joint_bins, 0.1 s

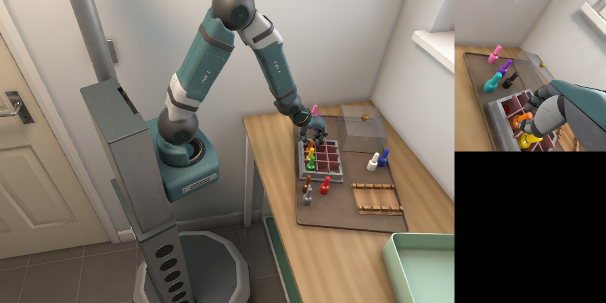R joints 14 23 134 -15 -2, 507 -94 93, 1 -2 -100, 98 -21 2, 22, tips 15 28 125, 21 65 125, 3 65 126. Torso joints 668. Base. Camera -179 -677 908, 36 61 -71, 85 -52 -2

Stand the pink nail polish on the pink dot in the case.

128 128 128 128 128 57 128 129 128 128 128 128 128 127 128 128 128 128 128
